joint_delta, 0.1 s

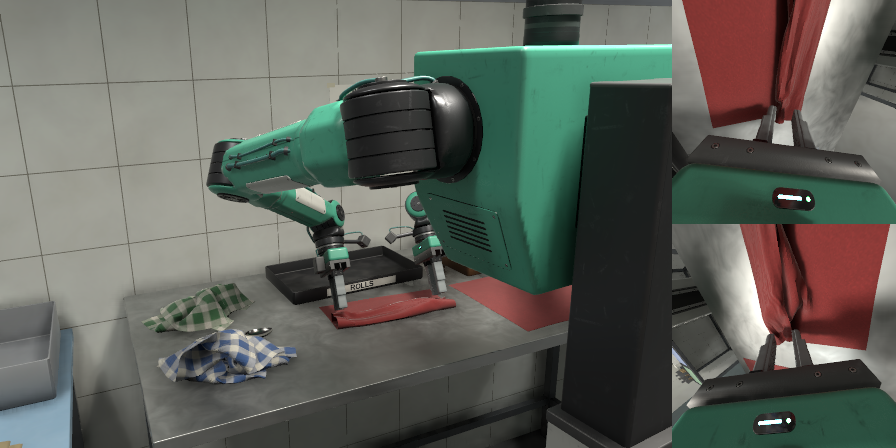R joints 68 36 -97 87 100 -84 -30, 493 -180 42, -50 10 -86, 84 -18 -51, 24. L joints 78 12 -112 67 109 -85 -49, 545 62 40, -49 10 -87, -85 18 50, 24. Torso joints 781. Base. Camera -508 642 567, 85 -46 -27, -48 -87 -3

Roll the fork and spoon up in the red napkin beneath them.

R512519496555461524540500 L519528499570469541541500
